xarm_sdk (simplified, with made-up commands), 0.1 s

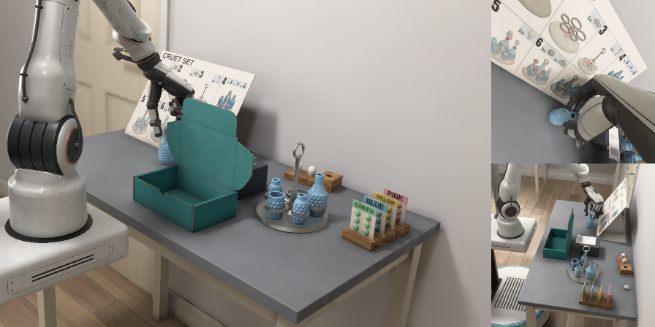R 547 205 898, -17 -17 -97, 97 -19 -13, 36, tips 22 38 177, 34 95 178, 8 95 178, -14 58 94, -30 56 85. Base. Camera -476 -986 1388, 71 62 -35, 68 -73 8
arm.set_servo_cartesian([546.9, 205.5, 898.1, -172.2, 11.5, 80.8])
arm.set_gripper_position(225)
arm.move_thumb(21.7, 37.8, 176.7)
arm.move_index(33.8, 95.0, 178.3)
arm.move_middle(8.4, 95.3, 177.6)
arm.move_ring(-14.1, 57.5, 93.9)
arm.move_little(-30.0, 55.7, 84.8)
base.move(0.0, 0.0, 0.0)

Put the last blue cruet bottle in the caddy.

arm.set_servo_cartesian([546.9, 205.4, 898.3, -172.2, 11.5, 80.8])
arm.set_gripper_position(216)
arm.move_thumb(21.7, 39.4, 176.7)
arm.move_index(33.7, 93.0, 178.3)
arm.move_middle(8.9, 94.4, 177.6)
arm.move_ring(-14.1, 57.6, 94.1)
arm.move_little(-29.7, 55.8, 84.8)
base.move(0.1, 0.0, 0.0)
